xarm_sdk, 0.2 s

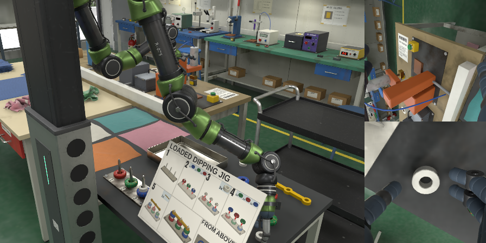R 289 -574 26, 0 0 -100, 72 70 0, 57, tips 0 -38 145, 12 37 146, -12 37 146. L 656 200 358, 74 0 -67, -67 0 -74, 126, tips 0 75 145, 12 -74 147, -12 -74 147. Base. Camera -507 -1023 814, 63 67 -41, 73 -68 2
right.set_servo_cartesian([288.6, -573.9, 26.2, 179.9, -0.1, 134.1])
right.set_gripper_position(387)
right.move_thumb(0.0, -37.9, 144.9)
right.move_index(11.5, 36.6, 146.1)
right.move_middle(-11.5, 36.7, 146.4)
left.set_servo_cartesian([656.0, 199.6, 357.6, -131.9, -0.2, -89.8])
left.set_gripper_position(850)
left.move_thumb(0.0, 75.2, 145.4)
left.move_index(11.5, -74.1, 146.5)
left.move_middle(-11.5, -74.1, 146.5)
base.move(0.0, 0.0, 0.0)

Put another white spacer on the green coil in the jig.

right.set_servo_cartesian([288.6, -574.5, 19.9, 180.0, 0.0, 134.2])
right.set_gripper_position(391)
right.move_thumb(0.0, -38.2, 144.9)
right.move_index(11.5, 36.9, 146.1)
right.move_middle(-11.5, 36.4, 146.4)
left.set_servo_cartesian([656.1, 199.5, 357.5, -131.8, -0.2, -89.8])
base.move(0.1, 0.0, 0.0)
